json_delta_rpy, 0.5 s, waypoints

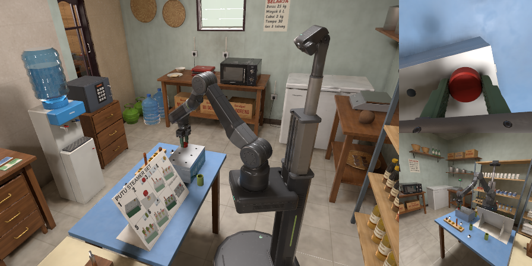R 417 -461 142, 0 0 -100, -56 -83 0, 43. Base. Camera 368 1012 998, -3 -88 -47, -100 6 -4

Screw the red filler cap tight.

{"arm": {"position": {"x": 0.1, "y": 0.4, "z": -2.3}, "rotation": {"roll": 0.1, "pitch": 0.1, "yaw": 1.0}, "grip": 0.52}}
